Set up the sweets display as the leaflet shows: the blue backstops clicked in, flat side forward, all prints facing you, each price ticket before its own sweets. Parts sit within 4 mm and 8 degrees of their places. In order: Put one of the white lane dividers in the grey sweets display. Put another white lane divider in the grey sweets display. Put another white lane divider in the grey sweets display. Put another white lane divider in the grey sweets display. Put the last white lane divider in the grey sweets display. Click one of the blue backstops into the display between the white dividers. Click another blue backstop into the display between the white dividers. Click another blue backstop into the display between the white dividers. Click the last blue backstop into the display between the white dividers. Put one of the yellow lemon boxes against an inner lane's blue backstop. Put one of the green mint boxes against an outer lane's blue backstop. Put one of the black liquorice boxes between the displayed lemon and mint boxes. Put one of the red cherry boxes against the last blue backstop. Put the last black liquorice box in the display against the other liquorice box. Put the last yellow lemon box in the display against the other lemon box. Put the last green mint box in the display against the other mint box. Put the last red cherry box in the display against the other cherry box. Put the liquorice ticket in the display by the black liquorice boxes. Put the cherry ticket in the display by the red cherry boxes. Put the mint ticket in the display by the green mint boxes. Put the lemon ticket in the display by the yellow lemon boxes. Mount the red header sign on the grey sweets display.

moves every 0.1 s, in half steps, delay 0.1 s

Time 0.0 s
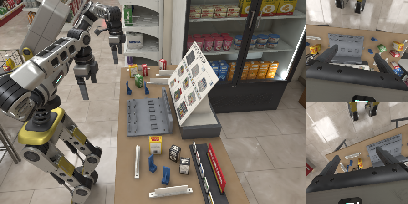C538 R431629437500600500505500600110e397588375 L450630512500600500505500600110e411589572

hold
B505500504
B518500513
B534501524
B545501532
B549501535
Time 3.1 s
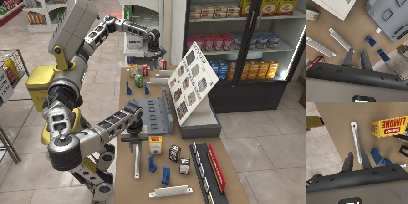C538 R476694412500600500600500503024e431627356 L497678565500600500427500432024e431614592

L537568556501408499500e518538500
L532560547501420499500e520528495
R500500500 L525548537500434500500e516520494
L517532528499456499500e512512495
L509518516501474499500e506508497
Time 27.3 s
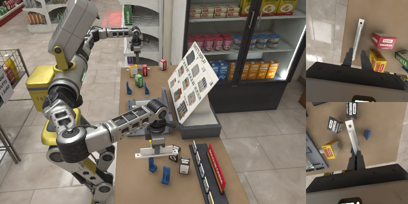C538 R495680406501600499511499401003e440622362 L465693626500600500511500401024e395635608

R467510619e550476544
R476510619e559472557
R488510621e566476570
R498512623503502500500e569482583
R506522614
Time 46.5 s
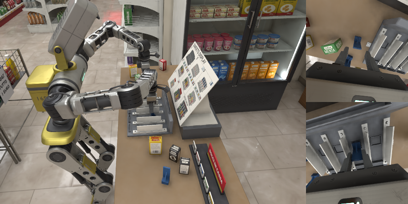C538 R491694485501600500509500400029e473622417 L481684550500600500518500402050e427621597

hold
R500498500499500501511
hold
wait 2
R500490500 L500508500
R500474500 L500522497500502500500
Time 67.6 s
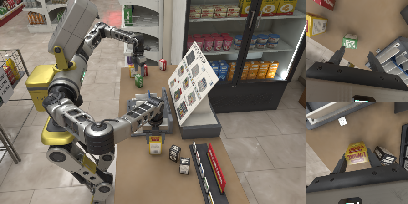C538 R497696428500600500600500500056e453628371 L471684569500600499557499418070e409628606

R500492500 L492504524501494499500
R500476500 L497500508
R500448500
R499418501
R489408512500490500500e494458505
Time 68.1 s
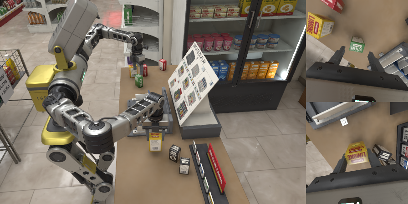C538 R497685428500600500600500500056e452625371 L470684572500600500559500419070e406629607

R470420530500472500500
R452440554500450500500
R439462579499430501500
R444474599499414501500
R463478611500406500500
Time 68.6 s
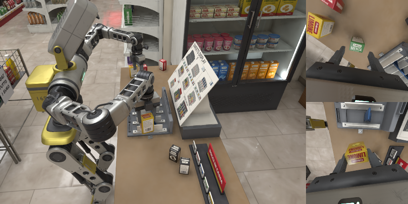C538 R484670445501600499586500551056e457616379 L470684572500600500559500419070e406629606

R485480618501402501500e553480592
R501482620501400501500
R507488618501404501500
R509502608500410500500
R508526584501430499500
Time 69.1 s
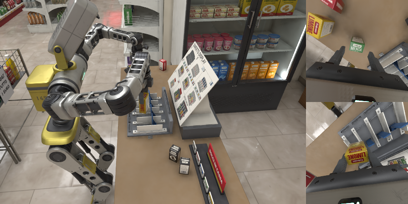C538 R483666477500600499511501599056e470615407 L470684572500600500559500419070e407629606

R506552551501458499500
R503572521501480499500
R503580506e508534503
R501568499e506526500
R500546500
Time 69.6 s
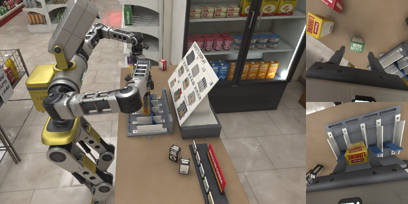C538 R484684484500600500490500600056e473623413 L470684572500600500559500419070e406629606

R500524500500500500500
hold
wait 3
R501500499
R501502499
R503504500
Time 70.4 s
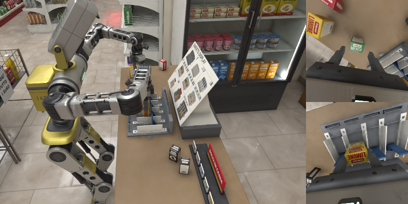C538 R484688484500600500490500600056e474625413 L470684572500600500559500419070e406629606

R503506500
R500508500
R500508500
R500508500
R500508500
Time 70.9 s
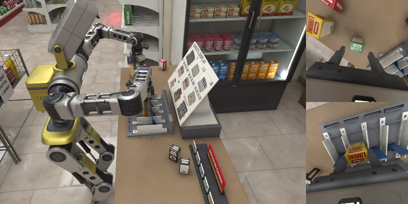C538 R485689484500600500490500600056e474626413 L470684572500600500559500419070e406629606

R500508500
R500508500
R503508500
R503510500
R503508500
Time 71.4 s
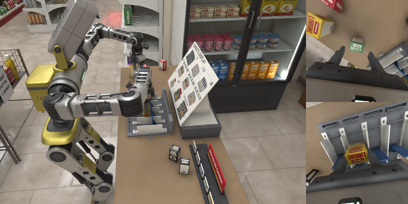C538 R485692484500600500491500600056e474628413 L470684572500600500559500419070e406629606

R500504500
hold
hold
R500500500
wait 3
R500500500500500500510
R500500500500500500508
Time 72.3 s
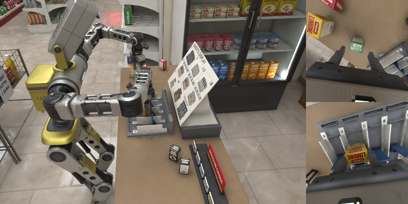C538 R485692484500600500490500600065e474628413 L470684572500600500559500419070e406629606

hold
hold
R500494500 L500506500
R500478500 L500518500
R500456500 L500534500500502500500
R501432499500502500500 L500552500
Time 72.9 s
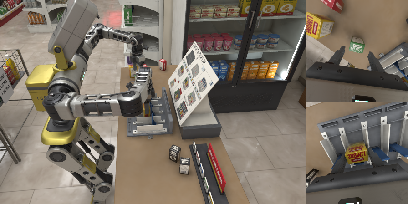C538 R485689484500600500491500600064e474625413 L470687572500600500559500419070e407629607

R508422488500514500497 L500556500
R520438460500540500500 L500540500
R535466431500566500500 L500522500
R544492409500588500500 L500510500500500500500
R552510396500600500500e476498425 L500502500500500500472
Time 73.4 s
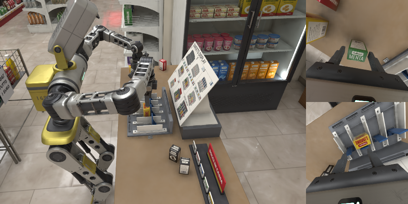C538 R492674470500600500537500593061e470619401 L470698572500600500558500419070e408631607

R554518392500604500500e473502428 L500500500
R554522392500606500500e472510433
R556524392500606500500e473510443
R556524392500606500500
R555522394500604500500
